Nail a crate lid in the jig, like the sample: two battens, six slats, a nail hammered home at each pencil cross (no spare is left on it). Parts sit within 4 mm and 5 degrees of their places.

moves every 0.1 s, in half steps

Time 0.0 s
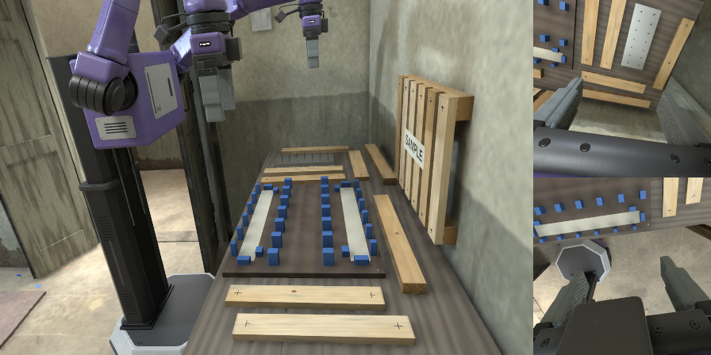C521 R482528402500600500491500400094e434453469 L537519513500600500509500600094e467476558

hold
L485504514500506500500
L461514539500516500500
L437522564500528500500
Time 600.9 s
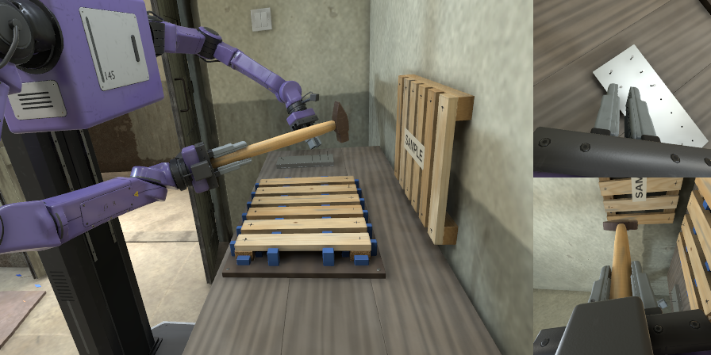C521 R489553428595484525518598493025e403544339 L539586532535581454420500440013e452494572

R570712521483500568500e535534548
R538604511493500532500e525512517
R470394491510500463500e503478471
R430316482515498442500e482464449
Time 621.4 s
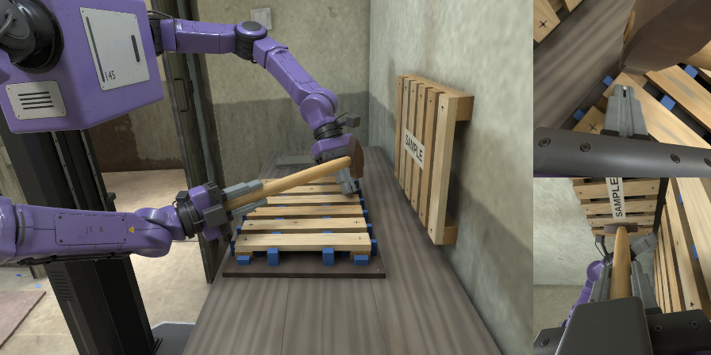C521 R496567403592489539515599493025e407526323 L544585429521583449408500462001e493497518

hold
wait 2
R495486514497500498500
R491478523493500500500
R490478525493500500500
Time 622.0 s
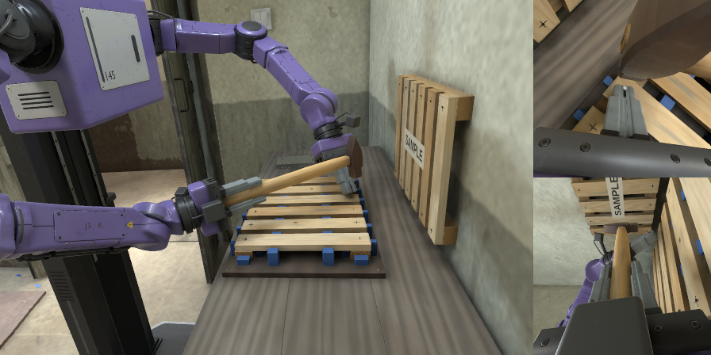C521 R495566405592492539513599490025e407526323 L544585429521583449408500462001e493497518

hold
hold
hold
R502496501
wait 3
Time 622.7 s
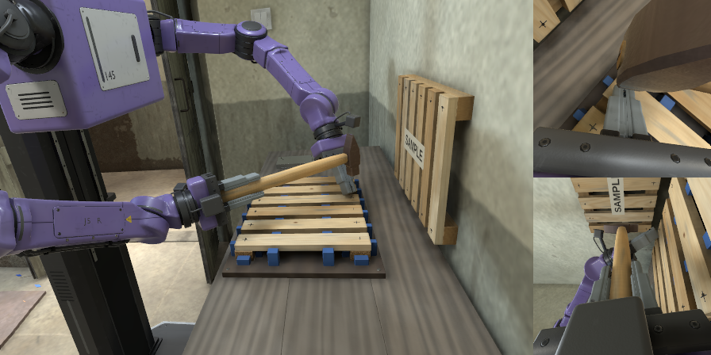C521 R495565406592493539512599488025e407526323 L544585429521583449408500462001e493497518

R504484501501500503500
R504472501497500508500
R504472501
R503488502
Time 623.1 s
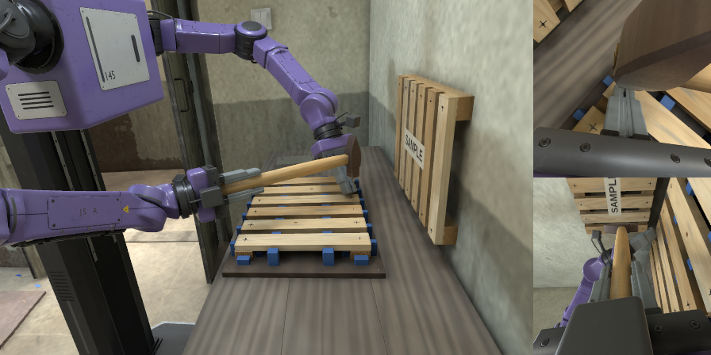C521 R495562406592499539506599486025e407523321 L544585429521583449408500462001e493497518

R502548504e500530517
R498594506e504550529
R498546503e499524512
R498462499e493482486
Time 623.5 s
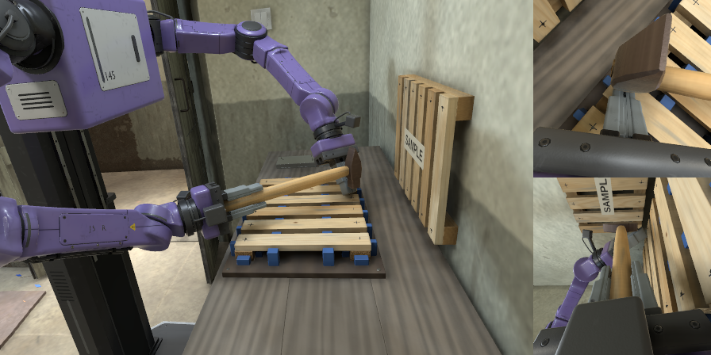C521 R495570407592497539509599487025e408528324 L544585429521583449408500462001e493497518

R499436497502500497500e487472479
R498458496506500487500
R497492498508500481500
hold
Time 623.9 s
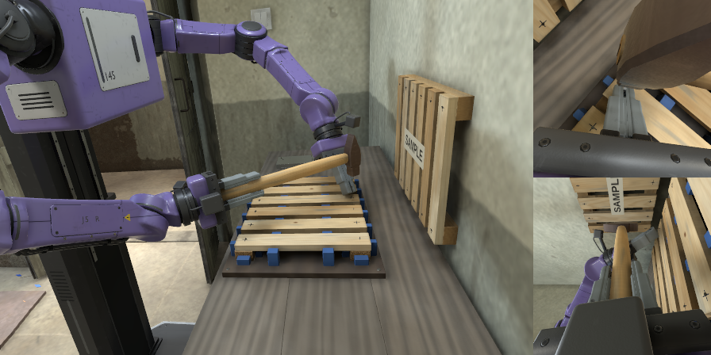C521 R495564406592494539512599488025e406525322 L544585429521583449408500462001e493497518

hold
hold
hold
R503484502497500501500
R505474503494500505500
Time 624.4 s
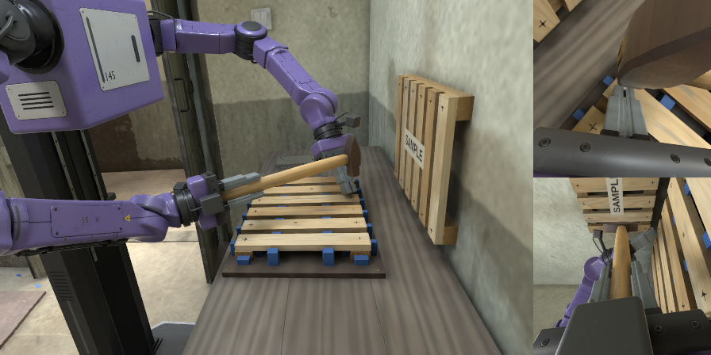C521 R495564406592496539510599487025e406526323 L544585429521583449408500462001e493497518

R505472503
R502490504
R501550506
R498596506
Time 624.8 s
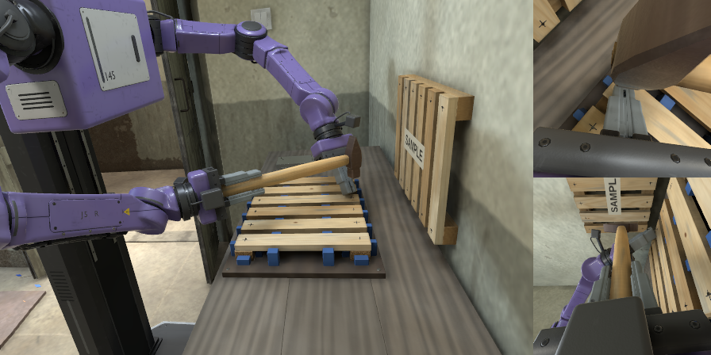C521 R495565407592498539508599485025e406524322 L544585429521583449408500462001e493497518

R498546503
R498460499
R499434494501500498500
R498456496505500489500
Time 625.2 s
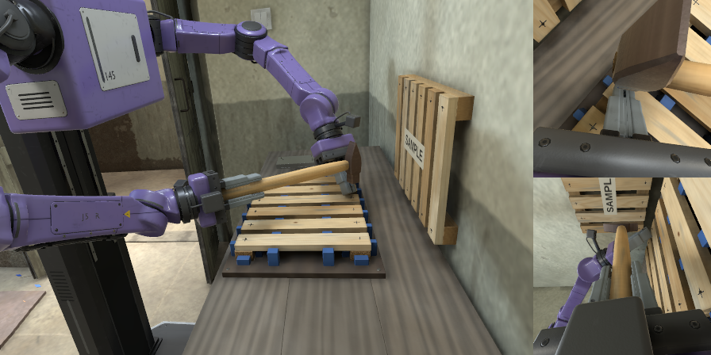C521 R495564407592499539507599485025e407525322 L544585429521583449408500462001e493497518

R498492499507500483500
hold
R500502500
hold
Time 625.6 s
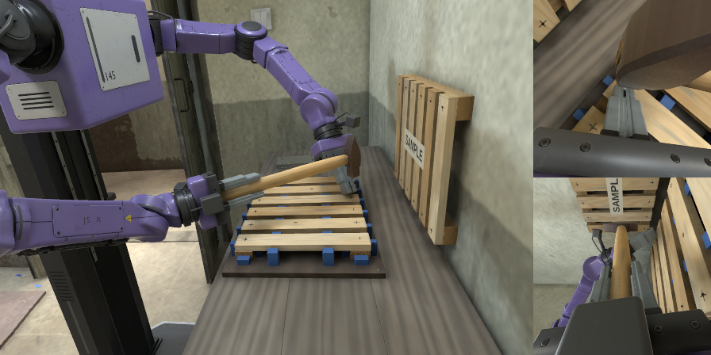C521 R495565406592495539511598487025e407526323 L544585429521583449408500462001e493497518

R500496500502500494500
hold
hold
hold
R503484499500500500500
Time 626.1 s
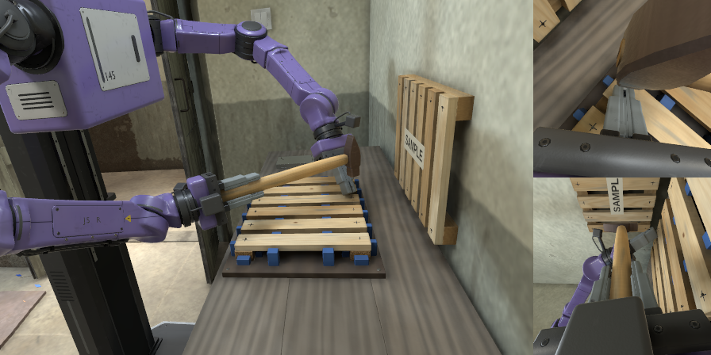C521 R495565406592494539512598487025e407526323 L544585429521583449408500462001e493497518

R503472502498500506500
R503472502
R502490504
R501548506e499530516
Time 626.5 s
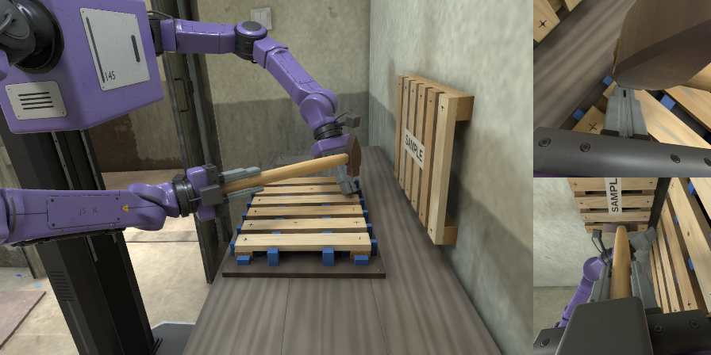C521 R495562407592499539507599485025e407523321 L544585429521583449408500462001e493497518

R499590504
R499544502
R501462498
R499438497501500496500
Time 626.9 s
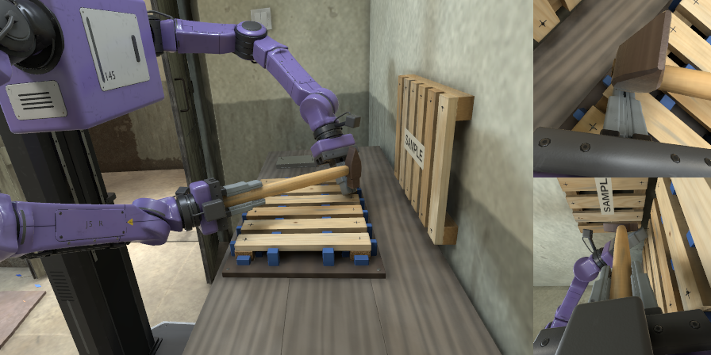C521 R495567407592500539506599485025e407527324 L544585429521583449408500462001e493497518

R498460496505498486500
R497492498508498481500
hold
R500502500
